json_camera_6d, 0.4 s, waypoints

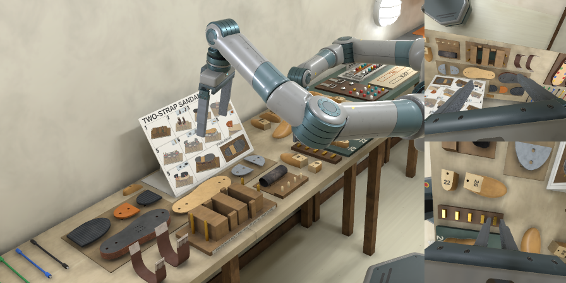R 338 -7 2080, 8 89 46, -72 -26 64, 24. L 1 -56 1502, -10 84 54, -44 45 -78, 128. Base. Camera 1001, -8 -89 -46
{"right": {"position": [0.338, -0.007, 2.080], "rotation": [-0.686, 0.381, -0.619, -0.723, -0.264, 0.638], "gripper": 0.024}, "left": {"position": [0.001, -0.056, 1.502], "rotation": [0.893, 0.314, -0.324, -0.439, 0.445, -0.780], "gripper": 0.128}, "base": [0.000, 0.000, 0.000]}

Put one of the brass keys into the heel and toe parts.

{"right": {"position": [0.340, 0.005, 2.087], "rotation": [-0.687, 0.385, -0.617, -0.722, -0.266, 0.638], "gripper": 0.025}, "left": {"position": [0.000, -0.056, 1.502], "rotation": [0.893, 0.309, -0.328, -0.440, 0.441, -0.783], "gripper": 0.128}, "base": [0.000, 0.000, 0.000]}
